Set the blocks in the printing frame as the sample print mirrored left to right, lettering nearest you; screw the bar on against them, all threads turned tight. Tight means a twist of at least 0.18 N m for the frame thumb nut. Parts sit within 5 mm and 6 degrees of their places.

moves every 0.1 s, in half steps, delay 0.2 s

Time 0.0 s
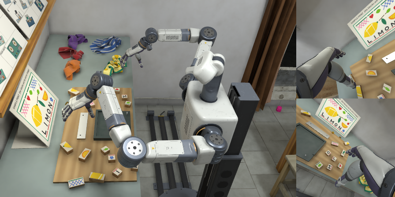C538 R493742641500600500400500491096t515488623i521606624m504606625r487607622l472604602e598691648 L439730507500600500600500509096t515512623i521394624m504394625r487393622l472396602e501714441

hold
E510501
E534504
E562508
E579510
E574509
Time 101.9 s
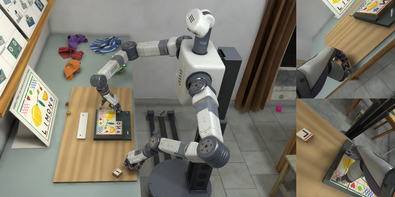C538 R463794597476597498597524508085t515497624i524597625m506598625r490541565l478540559e489729661 L505803499500600500600500490030t515475624i524430625m506430625r490460559l479461554e577711444

R504488500t500512500m500501500 L500480500t501489498i500506499m499506498r499499499l500499499
R508476501t500512500 L500458500t501485497i499508499m499508498l500499499
R508468503500502496500i500499500m500499500 L500438500t501482496i499509498m500509497
R504468502501504490500t500507500i500492501m500491500r500500499l500500499 L498430502500504500500r500499499l500499499
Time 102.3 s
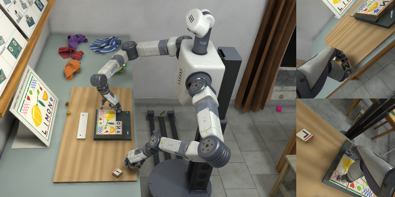C538 R463793597476597498597524508078t515505624i524597625m506598625r490540566l479539560e489728662 L506800499500600500600500491031t515476624i524430625m506430625r490458557l478459552e578710444

R500478504501510484500t501520498i499485501m500484499r500500497l500500498 L493446507500510500500t501484496i499508498m500507497
R497492508500518480500t500503500i500490500m500491500r500500501l500501500 L489470515502518500500t501486497i499507498m499506498r500499499
R495500514500530476500i500491499m500494500r500500501l500500501 L489490529502532500500t501488497i500506498
R494502520498542478500i501498500m500495501e507508517 L492498547500546500500i500506499m500505499
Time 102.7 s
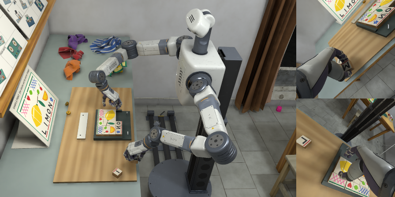C538 R464787598484599499599516503052t516520624i523586626m506587625r490540564l479539558e488726662 L505788500500600500599500486030t515476624i523430625m506430625r490458556l478458551e583704444

R498500526497554484500i500497500e515508539 L490500563500560500500
R499500532497564490500t500503500i500498500m500498500e525508562 L486500571500572500500t501485497i499507499m500507498
R501500536497572494500t501518497i499490498m500494498r500501498l501501498e535510579 L483500577500580500500i499508498
R499502538498578498500t500499500i500499500m500499500r500501500l501500500e542508588 L481500581500584500500t501486497e417534511
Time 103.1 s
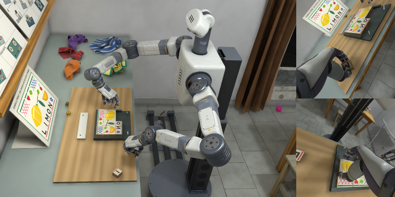C538 R464787603498600501596502471053t515514624i524581626m506581626r490540566l478539560e490728666 L503787510500600500588500452031t515476624i524430625m506430625r490457556l478458551e579707443

R499502538500580500500r500500501e550504591 L481500583500584500500t501488497i499507498m500506498e402530516
R501500538500580500500e555498587 L481498581500584500500t501489497i499506499
R501500538498582500500e561496586 L483500583500586500500i499505499m500505499
R501500538498582500500e561490580 L481500583502586500500
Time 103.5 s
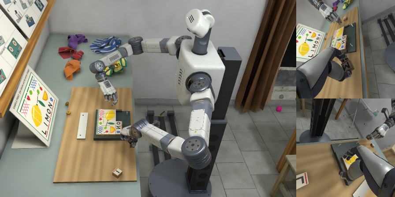C538 R464787610500600500565500424049t515516624i524579626m506580625r490540566l479539559e498730683 L499788527500600500546500411031t515476624i524430625m506430625r490457556l478458551e562714445

R501500538500580500500 L481500583502586500500t501486497i499507499m500506498
R501500538500578500500 L481498583500584500500t501485496i499508498m500508497
R501500536500580500500 L481498583500584502500t501484496i499509498
R501500538500582500500 L481500581500584500500
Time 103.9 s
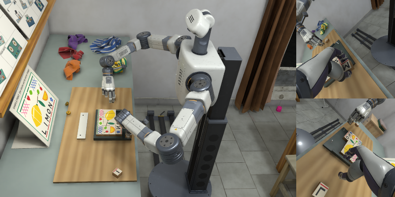C538 R464787618500600500512500401051t515514624i524580626m506580626r490540566l479539560e510728699 L495787544500600500486500401031t515476624i523430625m506430625r490457556l478458551e538721455

R501500538498582500500 L481500583500584500500
R503500536498580500500 L481500583500584500500e403506620
R501500536500580500500 L481500579500580502500
R501500536500582500500 L481500575500578502500
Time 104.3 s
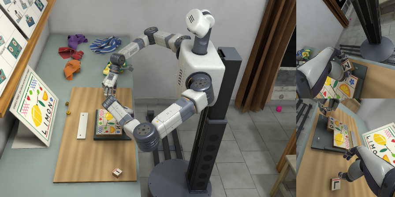C538 R464787626500600500455500410051t515514624i524580626m506580626r490540566l479539560e522724710 L491787562500600500431500427030t515476624i523430625m507430625r490457556l478458551e515727475

R501500536500580500500 L486500567500570500500
R499500534500576500500 L487500557500556500500
R497500532500570502500 L490504541500542500500
R500500528500562502500 L494510528500530502500
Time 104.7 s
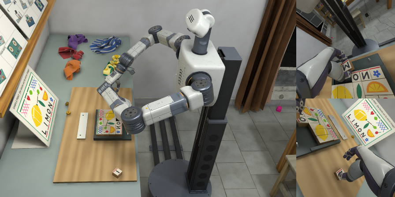C538 R464787634500600500414500448051t515514624i524580626m506580626r490540566l479539560e530723714 L487787576501600500404501472030t515476624i523430625m507430625r490457556l478458551e500727501

R500500520500548500500 L497512516500518502500
R499502514500536500500 L497510506
R499520510500524500500 L498504502500502500500
R499536506500514498500e493510493 L500502500
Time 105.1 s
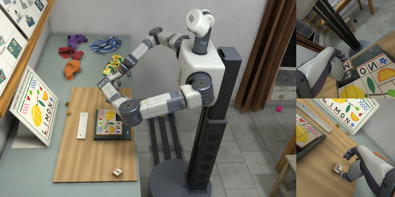C538 R464787639499600499401499486051t515514624i524580626m506580626r490540566l479539560e531726714 L486789582500600500400500491030t515476624i523430625m507430625r490457556l478458551e497728513

R502542502
R500534502502502500500
R502522500
R500508500
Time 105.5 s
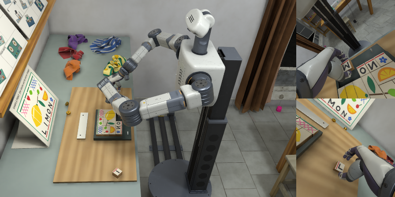C538 R464794640500600500400500496051t515514624i524580626m506580626r490540566l479539560e530728713 L486790582500600500400500492030t515476624i523430625m507430625r490457556l478458551e497728514

hold
hold
L500504500
L498512502e497498506
L500522502
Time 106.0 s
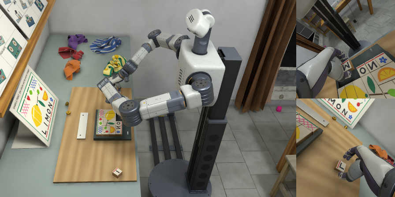C538 R464796640500600500400500496051t515514624i524580626m506580626r490540567l479539560e530730712 L486790582500600500400500492030t515476624i523430625m507430625r490457556l478458551e497728514

L500526500
L500530500
L500530500
L500524496
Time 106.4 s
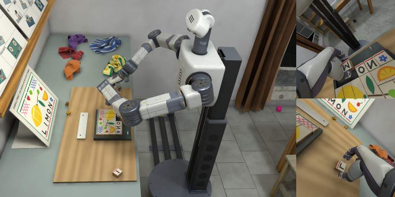C538 R464796640500600500400500496051t515514624i524580626m506580626r490540566l479539560e530730712 L486794582500600500400500492030t515476624i523430625m507430625r490457556l478458551e497729514

L501516494
L501508494
L500504496
L500502498
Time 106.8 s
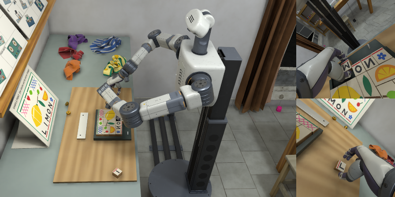C538 R464796640500600500400500496051t515514624i524580626m506580626r490540566l479539560e530730712 L486799581500600500400500492030t515476624i523430625m507430625r490457556l478458551e498732515

hold
hold
R502510498t500507500i500494500m500494500 L502500500500502498500t502488498i500506499m499506499
R502520498t500505500i500498500m500498500r500500499 L502500500498500500500t501496500i500502500m500502500
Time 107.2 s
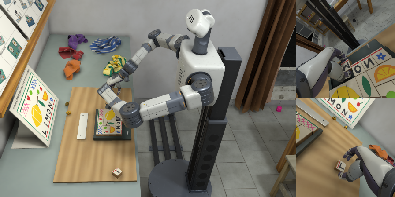C538 R464796640500600500400500496051t515514624i524580626m506580626r490540566l479539560e530730712 L486799581500600500400500492030t515476624i523430625m507430625r490457556l478458551e498732515

R502524500t501517498i499492499m500492498r500500498l500501498 L506496501499500510500t500501500i500499500m500499500
R502522500t500504500i500494500m500495500r500500499l500501500 L510490501498500524500t500503500i500497500m500497500
R502512500t500503500l500500501 L512482501496500542500t500504500i500495500m500495500
Rt500501500i500499500m500499500r500500501l500500501 L512476501495500552500t500507500i500493500m500493500r500502504l500502504e495456465
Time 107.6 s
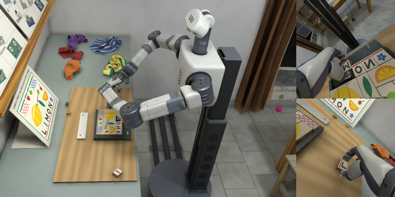C538 R465800640500600500400500496035t516524624i523574625m506574625r490540565l479539559e530731712 L486799581495600500400495492033t515478624i524429625m506429626r490457556l478458551e498732514

Rt501518495i499493498m500493497r500500499l500500499 L498482500499500538500r500501504l500501503e496466478
R500502500t503531489i499487496m499487495r500500497l500500497 L480492498500500518500t500503500i500497500r500502507l501502506e496482496
Rt503534487i499484496m499485495l501500497 L466498497500500504500l501500503
Ri498483496m499484495r500500497 L460500495r500500504l500500503
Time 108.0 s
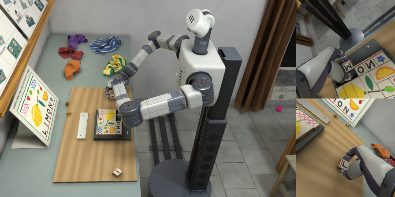C538 R465801640500600500400500496031t516526624i523571625m506572624r490540565l479539559e530732712 L486795581467594497406467492047t515484624i524422625m506422626r490459559l478459554e497725508

Rt503531489r500500497l501501498 L466500495r500500502l500500502
Rt503529490i498485496m500486495l500500498 L476500498r500500502
Rt503525492i499487497m500488496r500500497l500500498 L488500499r500500502
Rt502520494i500489497m500491497l500500498 Ll500500501
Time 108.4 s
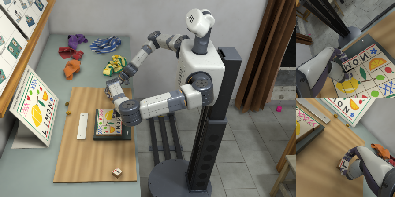C538 R465801640500600500400500496029t515527624i523571625m506571625r490540561l479540556e530732712 L479795580466594497406466493047t515484624i524422625m506422626r490459564l478460558e497724509

Rt502516495i500491498m500493498r500501497l500501498 L498500500r500500501
Rt501514496i499493498m500494498l500501498 Lm500501500
R500496500t501512497i499494499m500494499l500501498 Lt500502500i500499500m500499500l501501501
R500478500t501514496i499492498m500493498r499501499 L502488500
R498456500498498500500t501519495i499490498m500491498l500501499 L504476500
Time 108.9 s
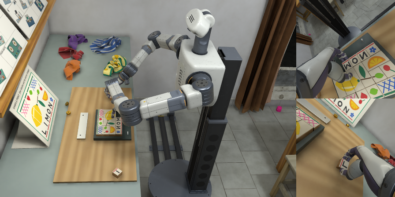C538 R465801640500600500400500496030t516526624i524571625m506572625r490541558l479541553e530732712 L478794580467594497406466493048t515484624i524421626m506421626r490460566l478460559e497724510

R501440494498494500500t502521494i499489498m500490497r500501499l500501499 L502468496501496494500
R503434486500486500500t502522493i499488497r500501499 L501466490501492486500
R511456471500468500500 L498476476504482476500
R514484455500450500500t502520494m499490497r500501499 L498492458507468470500
